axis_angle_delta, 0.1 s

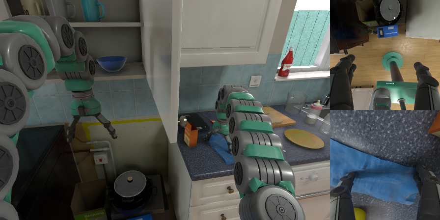R 779 -351 916, 0 1 -100, 79 62 1, 126, tips 0 -77 144, 12 76 146, -12 72 146. L 559 214 1162, 0 0 -100, 0 -100 0, 126, tips 0 75 145, 12 -74 147, -12 -74 147. Camera 41 -6 1521, 89 -6 -46, -7 -100 0

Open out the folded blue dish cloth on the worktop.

right position: 0.7 0.4 0.3; rotation: -0.66 0.75 0.00 2.1; thumb: 0.0 0.0 0.0; index: 0.0 -0.2 0.1; middle: 0.0 0.2 0.0
left position: 0.0 0.0 0.0
